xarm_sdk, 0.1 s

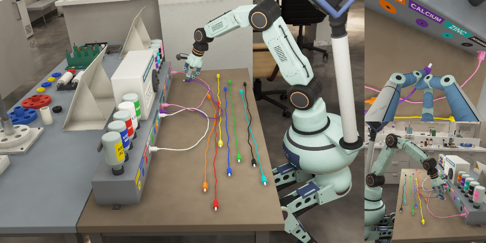R 386 -443 80, 31 -29 -91, -51 -85 10, 6, tips 0 -6 145, -11 -6 127, -6 13 148. Base. Camera 819 1266 767, -19 -86 -47, -96 26 -9
arm.set_servo_cartesian([385.7, -443.0, 80.2, 173.6, -24.4, -28.3])
arm.set_gripper_position(33)
arm.move_thumb(0.0, -6.2, 145.0)
arm.move_index(-10.8, -5.9, 126.6)
arm.move_middle(-6.0, 12.5, 148.3)
base.move(0.0, 0.0, 0.0)

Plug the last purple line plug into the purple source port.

arm.set_servo_cartesian([406.6, -432.8, 78.1, 174.5, -26.9, -19.6])
arm.set_gripper_position(0)
arm.move_thumb(0.0, 5.9, 137.6)
arm.move_index(-10.3, -6.1, 127.0)
arm.move_middle(3.4, -2.5, 141.0)
base.move(0.2, -0.1, 0.0)
